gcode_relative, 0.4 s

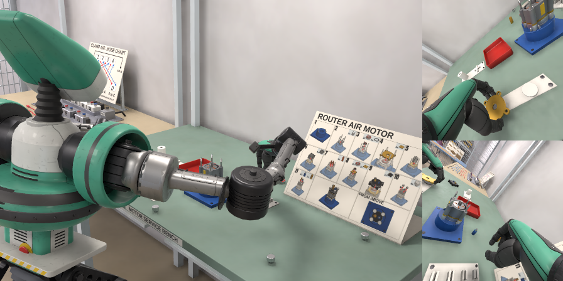R 579 -336 120, 22 24 -94, 65 69 33, 4, tips 15 33 125, 15 60 125, 6 43 74, -10 40 66, -21 39 59. L 463 96 34, 1 1 -100, -97 23 0, 50, tips 15 -14 124, 24 -80 125, 6 -79 125, -10 -41 57, -22 -41 52. Base. Camera -707 -892 722, 81 47 -34, 50 -87 1

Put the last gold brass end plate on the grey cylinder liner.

T1 G91 G1 X0.0 Y0.0 Z0.0 A0.0 B0.0 C0.0 S3.6
T2 G91 G1 X-1.1 Y0.2 Z9.1 A0.0 B0.0 C0.0 S35.4
T2 M100 (ring) 0.4 -1.3 -1.0
